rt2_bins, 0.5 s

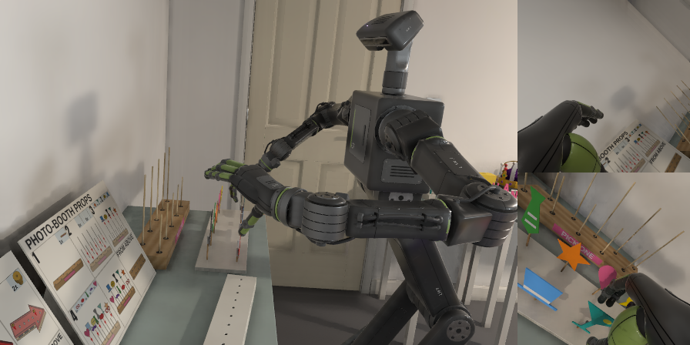R 392 -337 873, 5 -1 -100, 100 -3 5, 50, tips 15 14 125, 24 77 125, 6 81 125, -10 40 66, -22 38 59. L 446 422 1107, 55 -56 -62, -43 44 -79, 96, tips 15 12 123, 21 -106 124, 4 -106 125, -13 -107 122, -28 -104 102. Base. Camera 452 1234 1371, -6 -97 -24, -100 5 8

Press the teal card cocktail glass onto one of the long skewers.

0 128 128 128 128 128 128 192 128 135 128 128 117 128 128 118 128 128 128 128 128 128 128 128 128 128 128 128 128 0 128 128 128 128 128 128 128 128 128 128 128 128 128 128 128 128 128 128
